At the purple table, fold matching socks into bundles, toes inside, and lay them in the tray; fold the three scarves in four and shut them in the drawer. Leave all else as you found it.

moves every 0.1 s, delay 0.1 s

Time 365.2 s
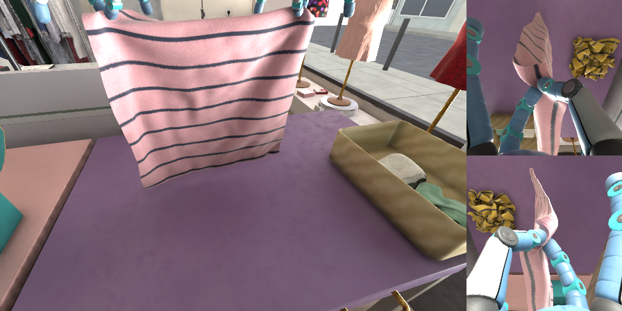C538 R526500358500600500451500413000t500494620i575500622m500506620r425500622e584446314 L454501337500600500413500549000t500500622i575500622m500488621r425500622e412450277 E485538

hold
hold
hold
hold
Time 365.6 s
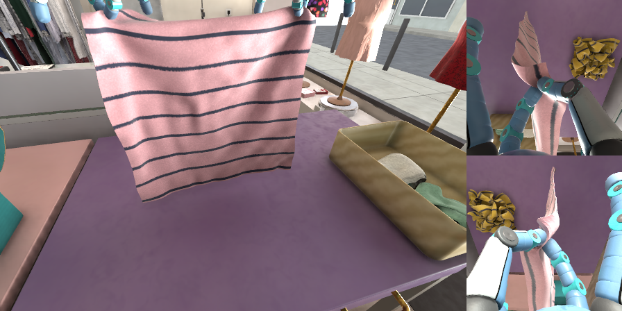C538 R526500358500600500451500413000t500494620i575500622m500506620r425500622e584446314 L454500337500600500413500549000t500500622i575500622m500488621r425500622e412450277 E485538

hold
hold
hold
hold
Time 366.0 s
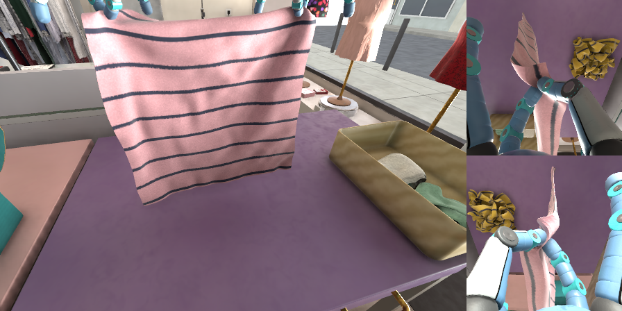C538 R526500358500600500451500413000t500494620i575500622m500506620r425500622e584446314 L454501337500600500413500549000t500500622i575500622m500488621r425500622e412450277 E485538

hold
hold
hold
hold
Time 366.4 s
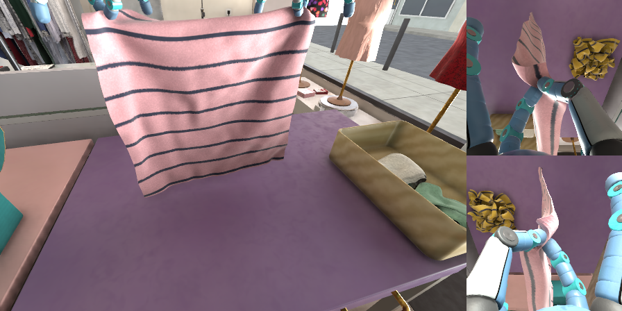C538 R526500358500600500451500413000t500494620i575500622m500506620r425500622e584446314 L454501337500600500413500549000t500500622i575500622m500488621r425500622e412450277 E485538

hold
hold
hold
hold
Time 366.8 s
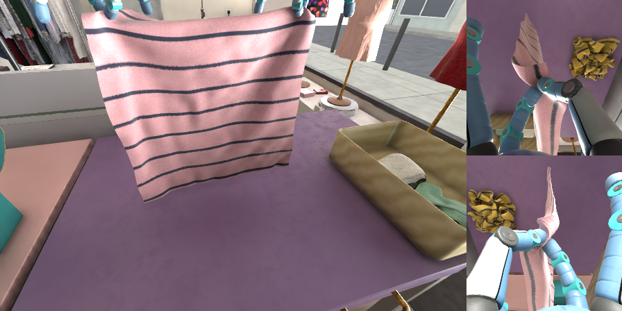C538 R526500358500600500451500413000t500494620i575500622m500506620r425500622e584446314 L454501337500600500413500549000t500500622i575500622m500488621r425500622e412450277 E485538

hold
hold
hold
hold
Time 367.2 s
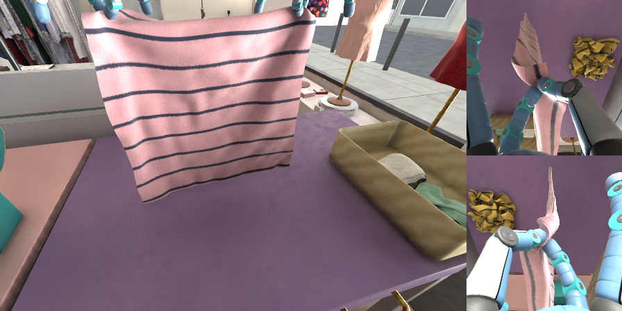C538 R526500358500600500451500413000t500494620i575500622m500506620r425500622e584446314 L454501337500600500413500549000t500500622i575500622m500488621r425500622e412450277 E485538

hold
hold
hold
hold
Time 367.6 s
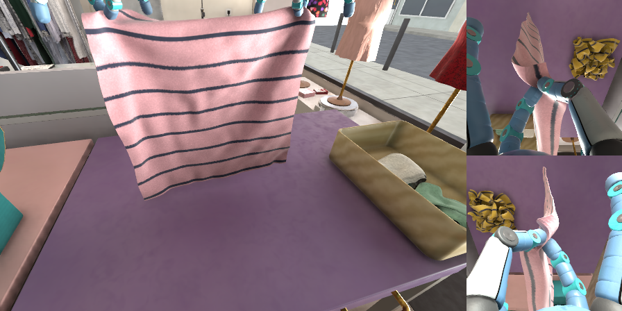C538 R526500358500600500451500413000t500494620i575500622m500506620r425500622e584446314 L454501337500600500413500549000t500500622i575500622m500488621r425500622e412450277 E485538

hold
hold
hold
hold
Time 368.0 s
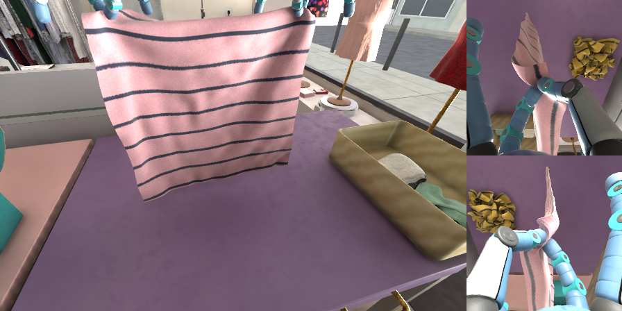C538 R526500358500600500451500413000t500494620i575500622m500506620r425500622e584446314 L454501337500600500413500549000t500500622i575500622m500488621r425500622e412450277 E485538

hold
hold
hold
B493500500
B478500500
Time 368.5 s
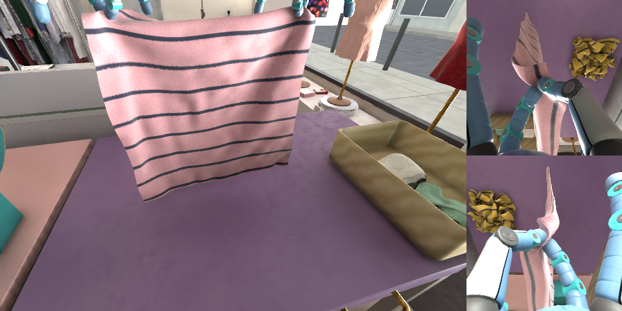C538 R526501358500600500451500413000t500494620i575500622m500506620r425500622e584446314 L454501337500600500413500549000t500500622i575500622m500488621r425500622e412450277 E485538

B465500500
B457500500
B456500500
B463500500
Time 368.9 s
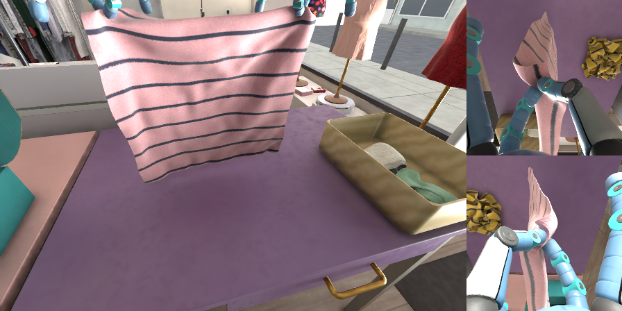C538 R526500358500600500451500413000t500494620i575500622m500506620r425500622e584446317 L454500337500600501413500549000t500500622i575500622m500488621r425500622e411449280 E485538

B477500500
hold
hold
hold
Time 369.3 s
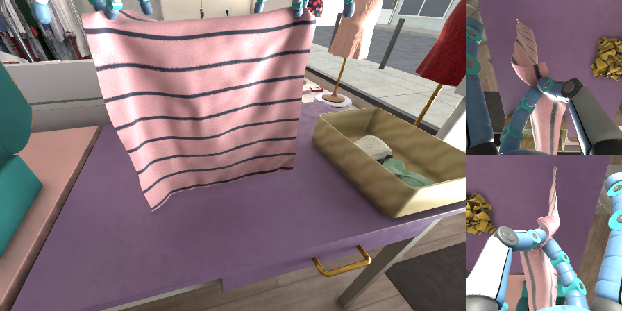C538 R526501358500600500451500413000t500494620i575500622m500506620r425500622e584446314 L454501338500600500413500549000t500500622i575500622m500488621r425500622e412450277 E485538

hold
hold
hold
hold
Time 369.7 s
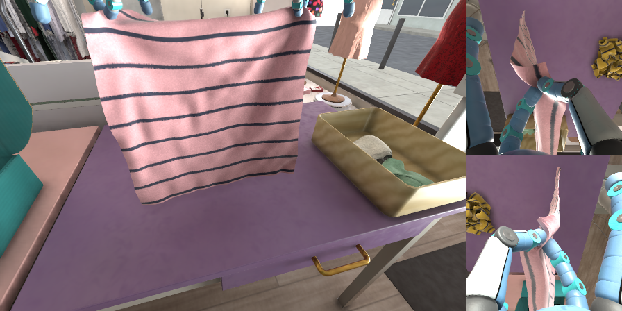C538 R526500358500600500451500413000t500494620i575500622m500506620r425500622e584446315 L454500337500600500413500549000t500500622i575500622m500488621r425500622e412450278 E485538

B500500500
hold
hold
hold
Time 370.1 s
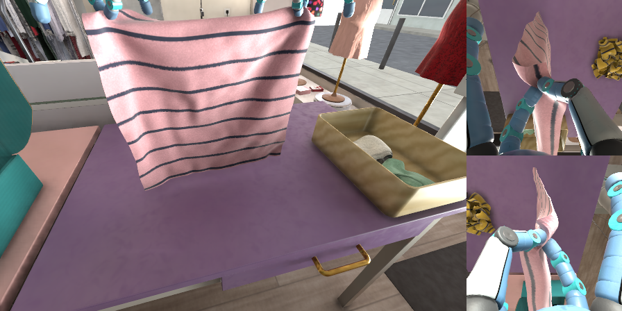C538 R526500358500600500451500413000t500494620i575500622m500506620r425500622e584446315 L454500337500600500413500549000t500500622i575500622m500488621r425500622e412450278 E485538

hold
hold
hold
hold
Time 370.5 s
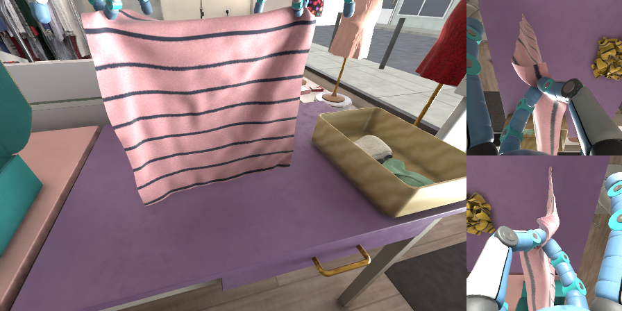C538 R526500358500600500451500413000t500494620i575500622m500506620r425500622e584446314 L454501337500600500413500549000t500500622i575500622m500488621r425500622e412450277 E485538

hold
hold
hold
hold
